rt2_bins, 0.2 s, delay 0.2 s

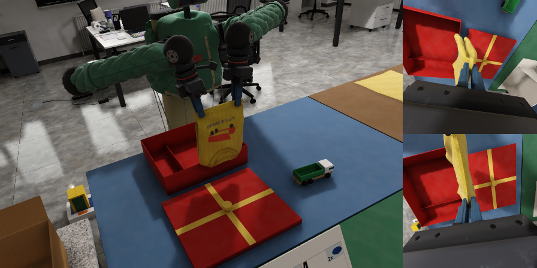R 792 -509 308, 15 13 -98, 97 -21 11, 7. L 823 -377 308, 8 -18 -98, 97 -21 12, 7. Camera 1488 -993 761, -70 48 -53, 62 78 -10

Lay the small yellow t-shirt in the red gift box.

0 132 127 117 127 122 128 238 132 127 118 127 122 127 244
